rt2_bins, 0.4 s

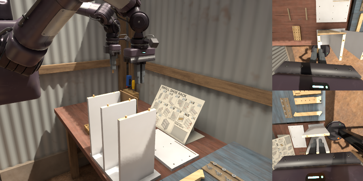R 449 -275 511, 1 0 -100, -100 -3 -1, 7. L 519 65 495, 0 1 -100, -11 -99 -1, 6. Base. Camera 21 -875 711, 54 78 -31, 82 -57 1

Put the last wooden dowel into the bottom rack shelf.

0 129 129 128 128 128 128 235 126 122 80 129 128 151 255 128 128 128
